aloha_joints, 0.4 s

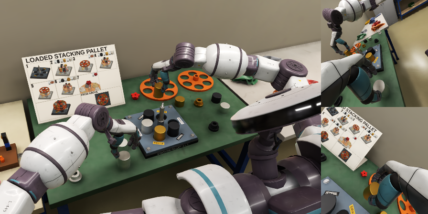R joints 129 31 -85 99 -118 73 -123, 836 12 140, 2 1 -100, 97 24 2, 40, tips 22 28 153, 34 88 154, 9 90 154. L joints 116 84 -75 131 105 -59 -22, 540 273 95, 1 -1 -100, -41 91 -1, 54, tips 21 -21 153, 34 -95 154, 9 -95 154. Torso joints 280. Base. Camera -185 485 921, 70 -34 -63, -37 -92 8
[2.029, 1.471, -1.315, 2.287, 1.840, -1.027, -0.389, 0.45, 0.021, -0.021, 0.153, 0.034, -0.095, 0.154, 0.009, -0.095, 0.154, 2.259, 0.549, -1.492, 1.728, -2.053, 1.282, -2.142, 0.34, 0.022, 0.028, 0.153, 0.034, 0.088, 0.154, 0.009, 0.090, 0.154, 0.280, 0.000, 0.000, 0.000]

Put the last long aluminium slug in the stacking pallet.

[2.020, 1.477, -1.319, 2.292, 1.838, -1.023, -0.393, 0.45, 0.021, -0.021, 0.153, 0.034, -0.095, 0.154, 0.009, -0.096, 0.154, 2.247, 0.583, -1.508, 1.937, -2.096, 1.345, -1.993, 0.21, 0.024, 0.060, 0.144, 0.032, 0.072, 0.151, 0.009, 0.074, 0.149, 0.280, 0.000, 0.000, 0.000]
